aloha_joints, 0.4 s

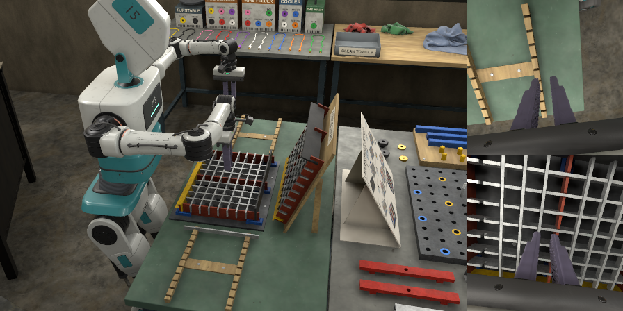R joints 93 8 -93 95 -88 87 92, 398 34 95, 1 0 -100, -8 -100 0, 17. L joints 93 87 -80 116 96 -102 116, 350 420 162, 0 0 -100, -100 7 0, 18. Torso joints 368. Base. Camera 643 -1403 1082, -13 83 -54, 99 14 -2
[1.621, 1.518, -1.391, 2.030, 1.675, -1.774, 2.019, 0.14, 1.623, 0.140, -1.620, 1.659, -1.531, 1.520, 1.598, 0.13, 0.368, 0.000, 0.000, 0.000]

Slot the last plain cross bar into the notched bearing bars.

[1.621, 1.518, -1.391, 2.031, 1.674, -1.775, 2.020, 0.14, 1.626, 0.468, -1.626, 1.903, -1.537, 1.527, 1.513, 0.13, 0.368, 0.000, 0.000, 0.000]
